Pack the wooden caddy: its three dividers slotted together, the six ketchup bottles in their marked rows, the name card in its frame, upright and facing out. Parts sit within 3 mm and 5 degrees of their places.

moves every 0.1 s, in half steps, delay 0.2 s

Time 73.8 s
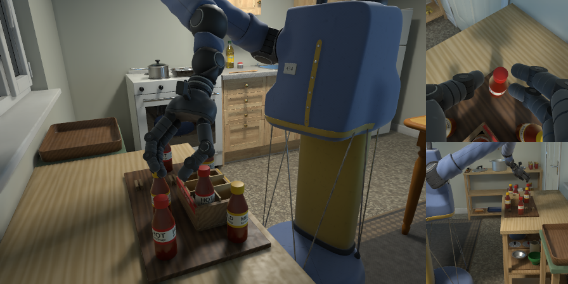C521 R477563377471570435408500540035t500471677i515528678m485528678e459450518

hold
hold
R501508494
R496518491
R493534489e486530495
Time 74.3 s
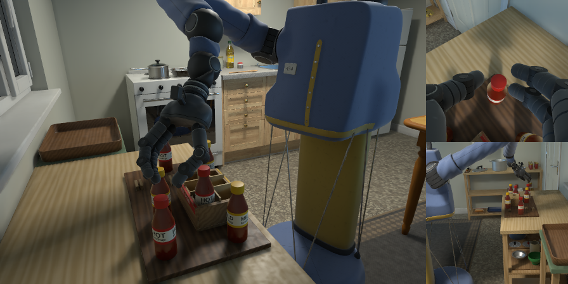C521 R476564375471569433408500540035t500471677i515528678m485528678e459452517

R495542489
R500542492499500502500
R501536498
R502524500
R502512500500500500500
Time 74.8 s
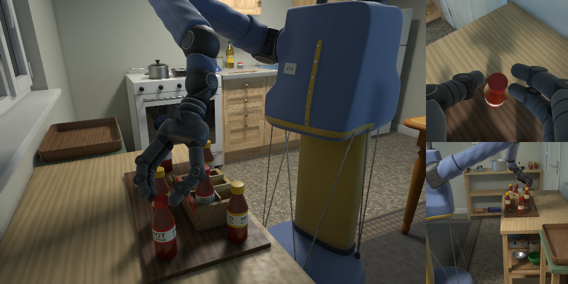C521 R474573373471568433408500540035t500471677i515528678m485528678e458456514

R504506501
hold
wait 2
Rt500505500i500496500m500496500
hold
Rt500505500i500496500m500496500
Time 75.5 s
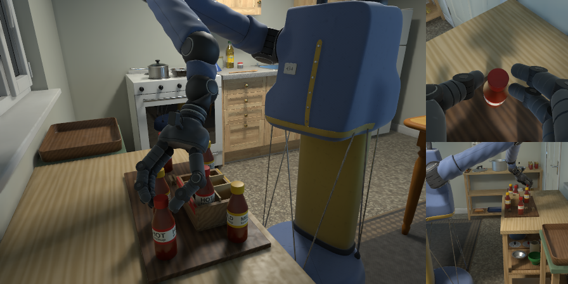C521 R474576373471568433408500540035t500471677i515528678m485528678e457459513

Rt500505500i500496500m500496500
Rt500505500i500496500m500496500
Rt500500499i500496500m500496500
Rt500502499i500501500m500499500
Rt500507498i500498499m500497499
